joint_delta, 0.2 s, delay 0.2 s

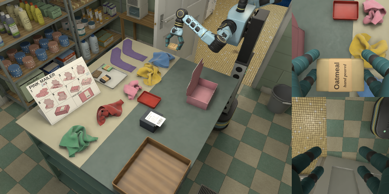R joints 69 147 -100 116 -82 63 53, 80 -586 72, 0 0 -100, -5 100 0, 57, tips 18 -37 131, 19 36 131, -19 37 131, -19 -37 131. L joints 53 104 -28 104 -102 115 0, 319 585 326, -2 42 -91, 100 5 0, 65, tips 19 41 131, 19 -40 131, -19 -44 131, -19 44 131. Torso joints 723. Base. Camera -241 1825 1233, 37 -58 -73, -84 -54 1

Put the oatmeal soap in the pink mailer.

R500500500500500500500501t500500500i500500500m500500500r500500500 L500500501500500501500499t500500500i500500501m500544489r500456489 B484500500
